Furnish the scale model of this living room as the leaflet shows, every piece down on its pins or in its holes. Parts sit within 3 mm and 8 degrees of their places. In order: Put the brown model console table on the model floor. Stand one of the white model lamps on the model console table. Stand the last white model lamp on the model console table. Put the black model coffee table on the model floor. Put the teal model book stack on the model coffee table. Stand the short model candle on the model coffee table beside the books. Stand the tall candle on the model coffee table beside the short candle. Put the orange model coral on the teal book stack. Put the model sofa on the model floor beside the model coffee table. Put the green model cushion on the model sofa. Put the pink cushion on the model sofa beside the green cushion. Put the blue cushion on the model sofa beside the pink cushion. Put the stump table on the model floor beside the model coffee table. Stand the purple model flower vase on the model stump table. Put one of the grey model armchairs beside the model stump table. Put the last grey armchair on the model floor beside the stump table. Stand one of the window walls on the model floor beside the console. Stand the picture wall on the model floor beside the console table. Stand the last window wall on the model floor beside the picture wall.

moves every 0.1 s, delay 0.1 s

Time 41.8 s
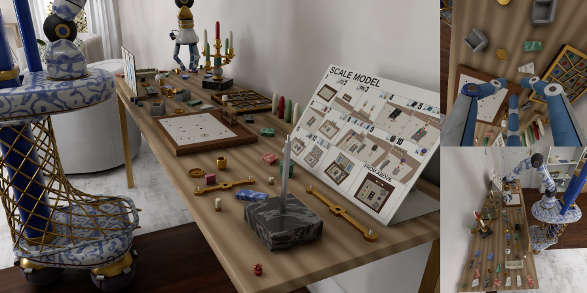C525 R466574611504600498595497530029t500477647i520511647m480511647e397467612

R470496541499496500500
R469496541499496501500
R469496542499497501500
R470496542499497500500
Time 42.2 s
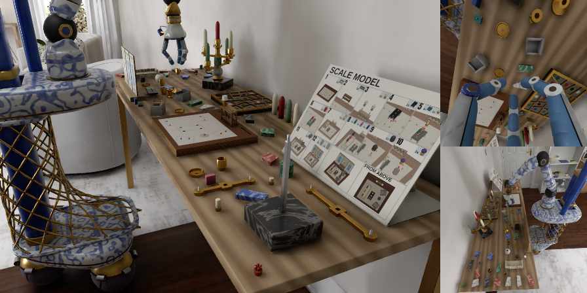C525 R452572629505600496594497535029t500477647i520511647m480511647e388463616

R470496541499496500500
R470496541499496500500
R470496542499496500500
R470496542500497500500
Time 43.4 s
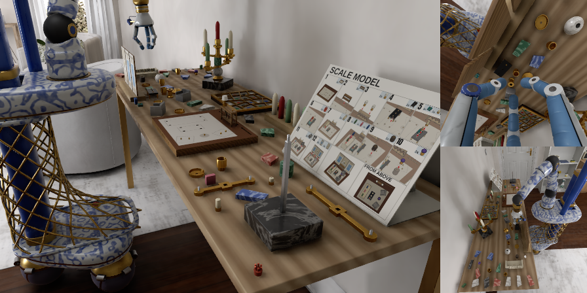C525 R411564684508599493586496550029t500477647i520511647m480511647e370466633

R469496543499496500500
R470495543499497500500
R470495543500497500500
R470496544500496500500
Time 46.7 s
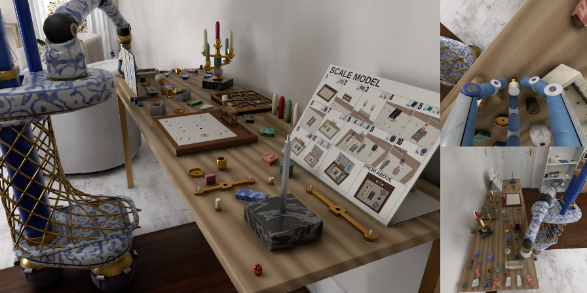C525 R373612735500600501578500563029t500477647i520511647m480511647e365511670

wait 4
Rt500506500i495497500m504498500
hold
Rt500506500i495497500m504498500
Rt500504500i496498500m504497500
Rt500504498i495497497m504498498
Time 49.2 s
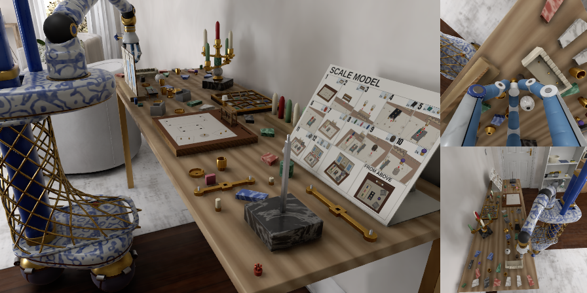C525 R381589737500600501578499563016t500485647i514509647m486508646e368504667

R532485485e509456475
R531492473
R531496466
R530497462
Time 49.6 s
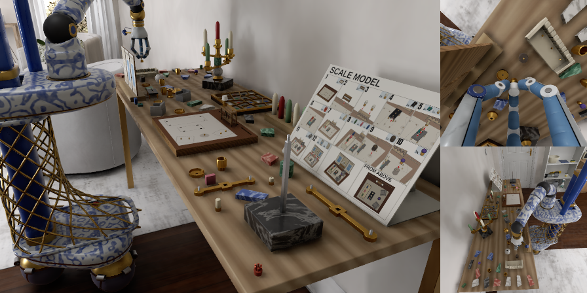C525 R395583727500600501578499563016t500485647i514509647m486508646e373495661

R529497460
R529498460
R530498460i495495497
R530498461
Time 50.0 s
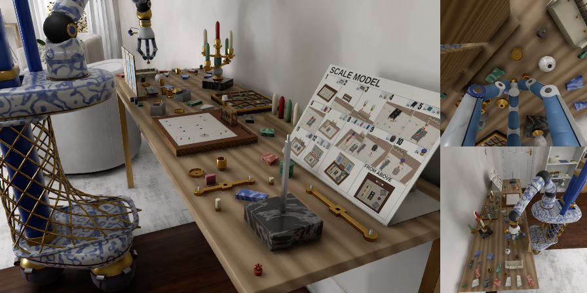C525 R408582708500600501578499563016t500485647i514509647m486508646e378482650

R530498461
R530498460
R529498460
R530498460
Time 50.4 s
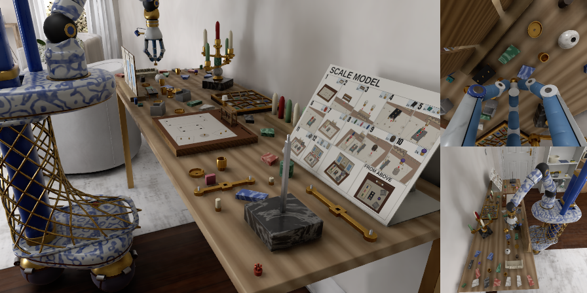C525 R420580689500600501578499563016t500485647i514508647m486508646e383474639

R530498460
R530498460
R530498460
R530498460
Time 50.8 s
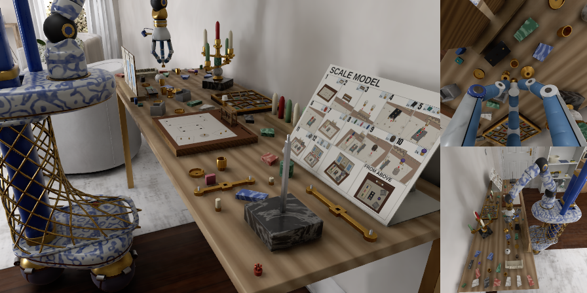C525 R433579669500600501578499563016t500485647i514508647m486508646e387469630

R530498460
R530498460
R530497460
R530498460
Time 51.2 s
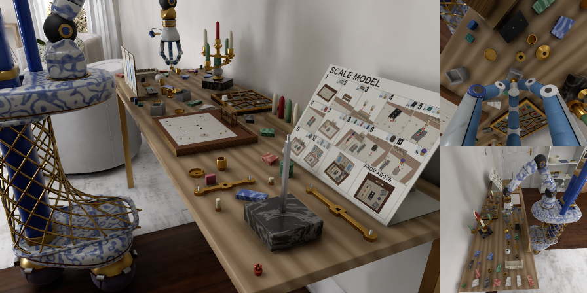C525 R445577650500600501578499563016t500485647i514508647m486508646e392467621

R530498460
R530498460
R530498459499500500500
R530498459
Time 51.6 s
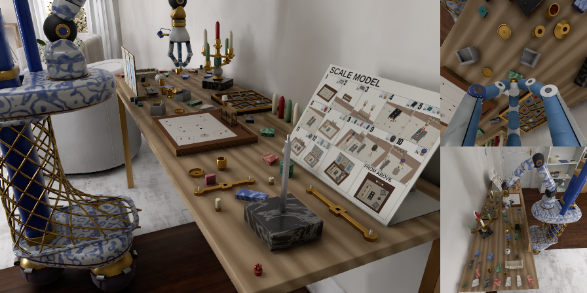C525 R458575631500600501578499563016t500485647i514508647m486508646e396467613

R530498460
R530498460e511502480
R530498459
R530498460
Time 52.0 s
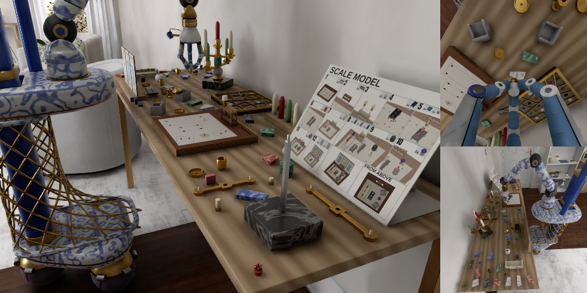C525 R471574612500600500578500563016t500485647i514508647m486508646e402469607

R530498460
R530499459i496495498m503499499
R530499459
R529498460
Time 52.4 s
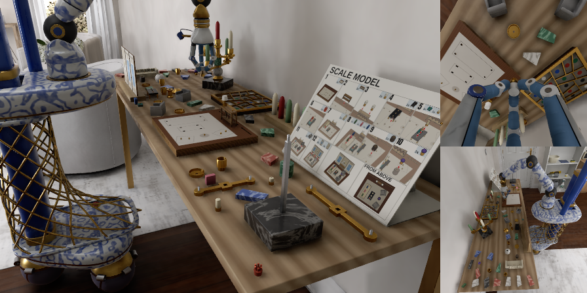C525 R483572592500600500578500563016t500485647i514508647m486509646e410474600

R529498460
R530499459
R529500460
R528503461
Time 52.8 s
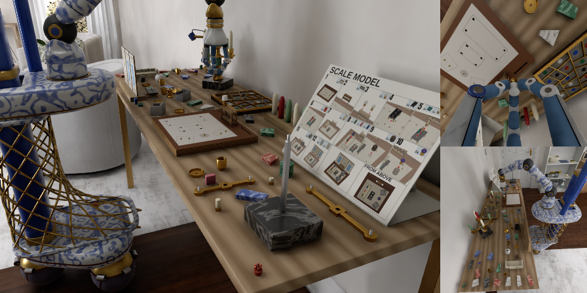C525 R496571573500600500578500563016t500485647i515508647m486509646e419482592

R526509461
R523517463
R519525467
R514530473
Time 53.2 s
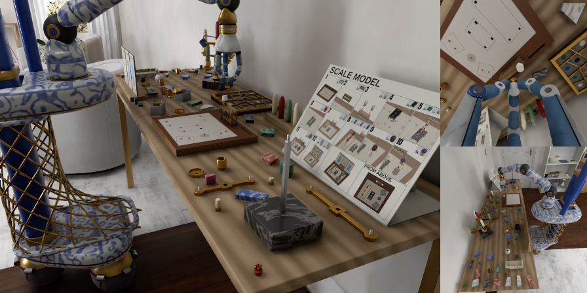C525 R506576555500600500578500563016t500485647i515508647m486509646e429496581

R510529482
R506525490
R503518496
R501511500
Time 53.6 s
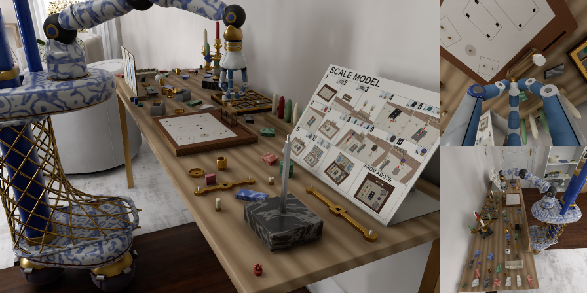C525 R510587547500600500578500563016t500485647i515508647m486509646e434508575

R500506502t500505498i494496497m502498499
hold
R500501502
hold
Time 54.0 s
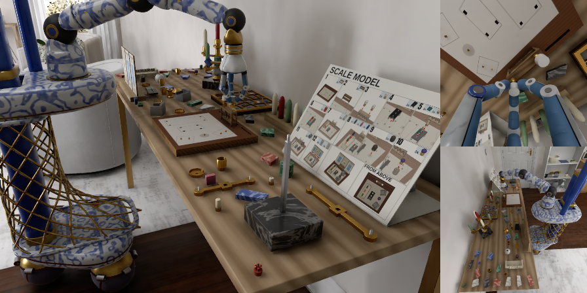C525 R510589547500600500578500563016t500485647i514508647m486509646e434510575

hold
R499504502
R499506502
R500507502
R500508502
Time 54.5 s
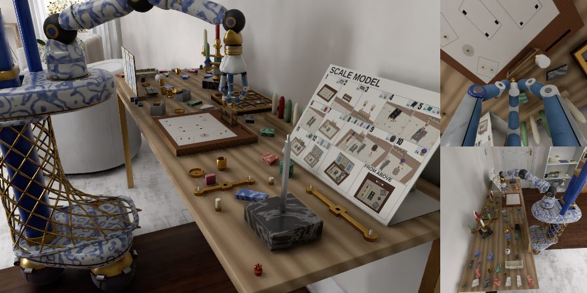C525 R510590547500600500578500563016t500485647i514508647m486509646e434510575

R499507502
R499505502
R500503502
hold
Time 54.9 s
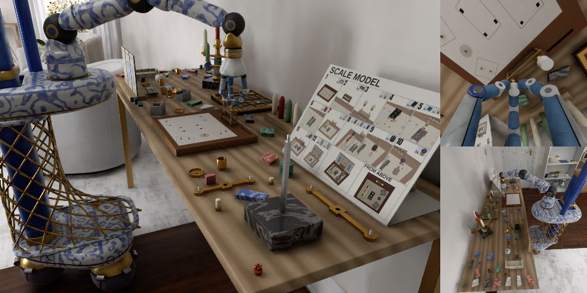C525 R510592547500600499578500563016t500485647i514508647m486509646e434510575

hold
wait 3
R499501501
hold
hold
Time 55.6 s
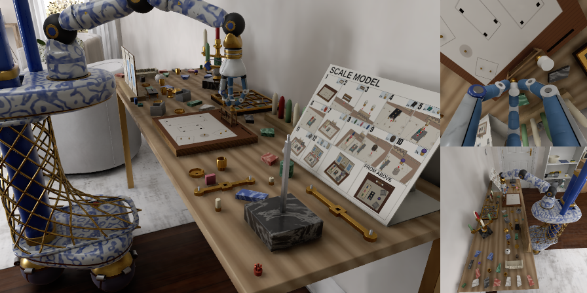C525 R510592547500600499578500563016t500485647i514508647m486509646e434510575

hold
Rt500502499i497498499m501499500
Rt500499500i499500500m501500500
Ri501500500m499500500
Rt500498500i502501500m499501500
Rt500498500i502501500m498501500
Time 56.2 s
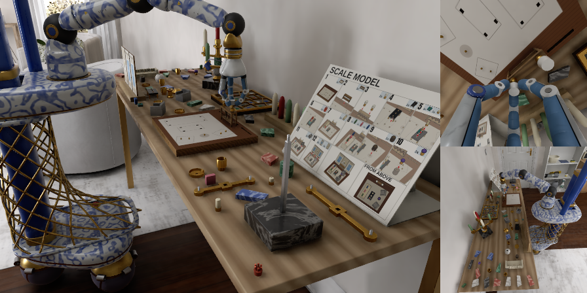C525 R510592547500600499578500563018t500483647i515509647m485509647e434510575

Rt500497500i503501500m497502500
Rt500496500i503502500m497502500
Rm498501500
Ri501501499
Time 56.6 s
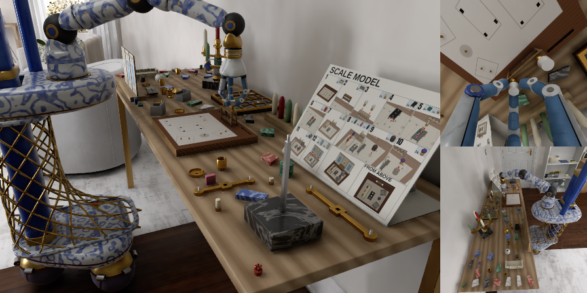C525 R510592547500600499578500563024t500480647i517510647m483510646e434510575

hold
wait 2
R500499501t500495500i505502500m495503500
R499495501t500489500i509505500m490505500
R498489503t500484500i514507500m486508500
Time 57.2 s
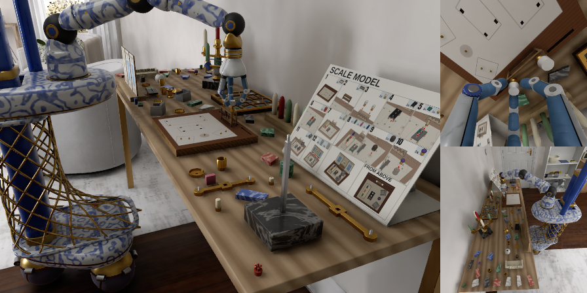C525 R510592547500600499578500563028t500478647i519511646m481511647e434510575

R497483506t500483500i516509500m484509500
R492482512499501500500t500485499i515508500m486508500
R485484520i510506500
R477490530500502501500t500495500
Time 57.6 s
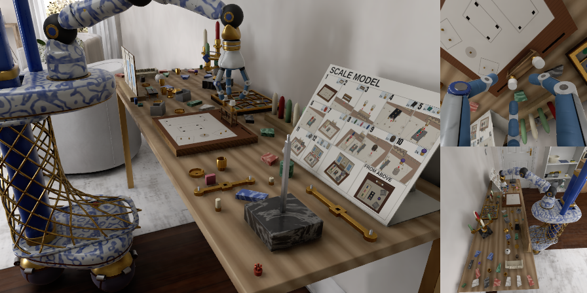C525 R508585549501600499578500562065t500459647i535520647m465520647e432503577

R472497537500503501500
R469501541500504501500
R468503543500504501500
R468504543500503501500
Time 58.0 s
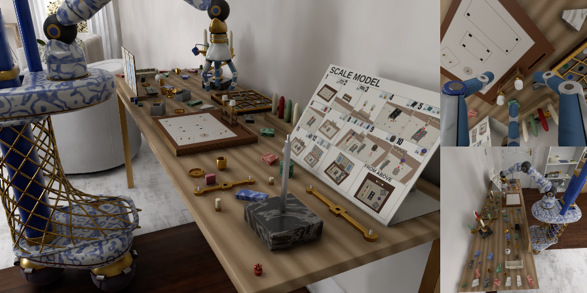C525 R496582564501600499581500559076t500454647i540523647m461523647e424487586

R468504542500503501500e480477513
R467503542500503500500e479479513
R468503543500503501500
R468504542500504501500
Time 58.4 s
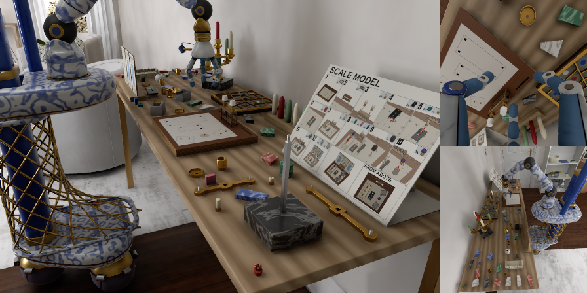C525 R482583583501600499584500555076t500454647i540523647m460523647e414476597

R468505542500503501500
R468505543501503501500
R468507543501503501500
R468509542500503501500
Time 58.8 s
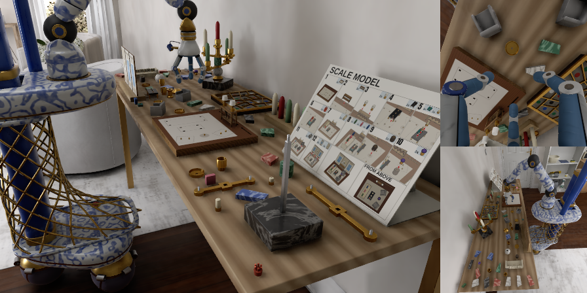C525 R467584602501600500586499550076t500454647i540523647m460523647e405471605

R468511541500503501500
R469512541500504501500
R469513542500504500500
R469513542500503500500
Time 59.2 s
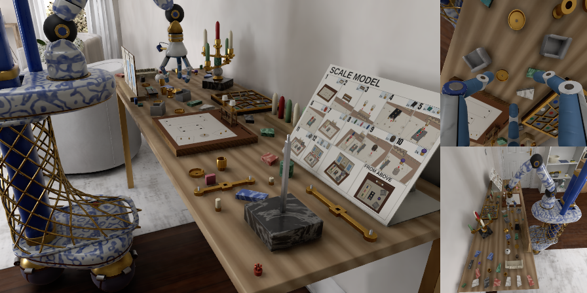C525 R453589620500600500589500546076t500454647i540523647m460523647e399468613

R469513541500503501500
R469513541500503501500
R469513542501503501500
R469512541501503500500
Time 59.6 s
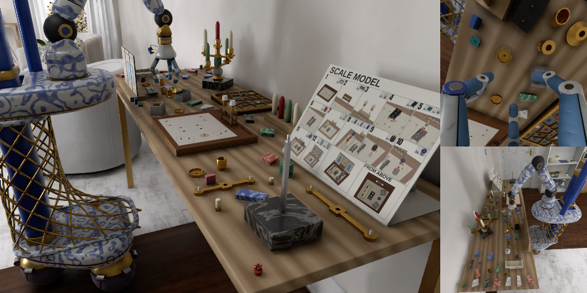C525 R439594638501600499591500541076t500454647i540523647m460523647e394469623

R469512541500503500500
R472512538500503500500
R477510532
R484507523501501501500
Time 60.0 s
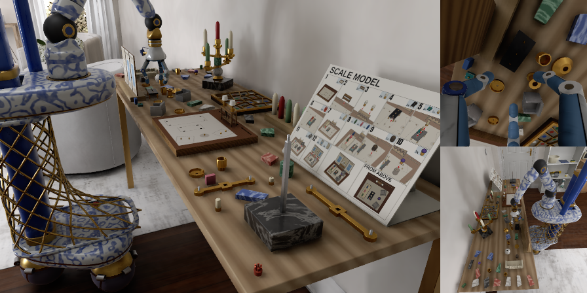C525 R426599656501600499593499537076t500454647i540523647m460523647e388472633

R491505515501501501500
R496503507
R499502503
hold
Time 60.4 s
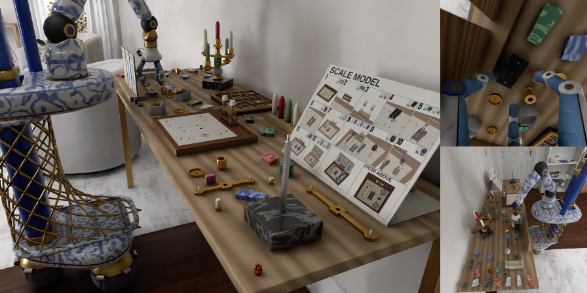C525 R420601662500600500593500536076t500454647i540523647m460523647e386473637

hold
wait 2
R503501502
hold
hold
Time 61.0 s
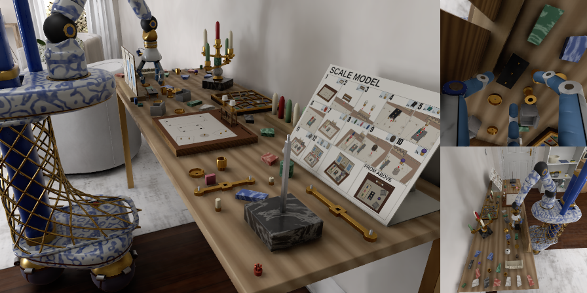C525 R420600662500600500593500536076t500454647i540523647m460523647e386473637

hold
R501509503500501500500
R501517505500502500500
R500524506500503500500
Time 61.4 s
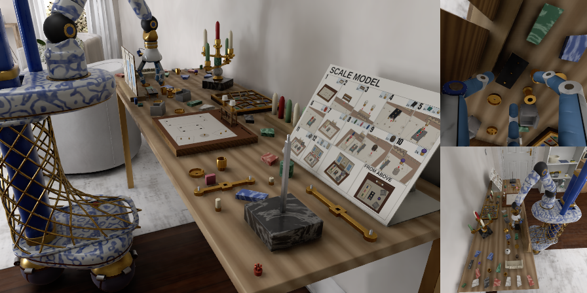C525 R421602662500600500594500535076t500454647i540523647m460523647e386474637

R500526505
R501521504500501500500
R501514502
R501508501
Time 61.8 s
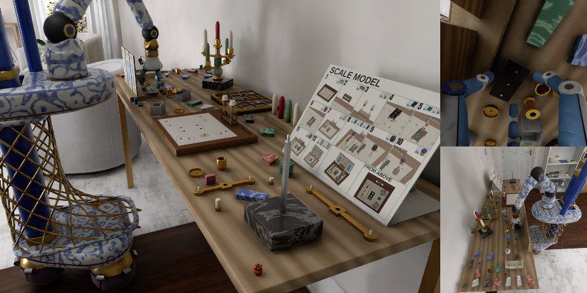C525 R421611664500600500595500532076t500454647i540523647m460523647e390480642

hold
hold
hold
Rt500511500i491495500m509495500
hold
